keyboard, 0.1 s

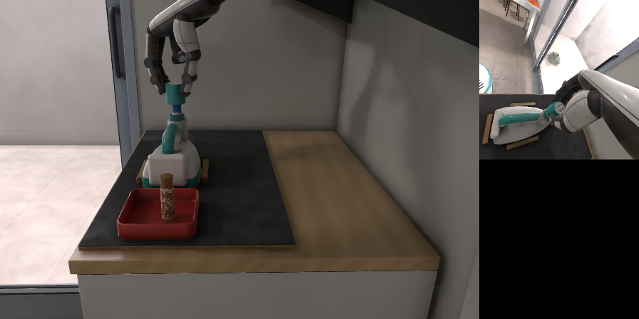R -132 168 858, 0 100 1, -84 0 54, 31, tips 22 41 176, 34 92 178, 9 95 178, -14 61 80, -31 59 72. Base. Camera 1157, 0 36 93, 100 -1 0

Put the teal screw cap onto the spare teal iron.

> f8 s1 x15
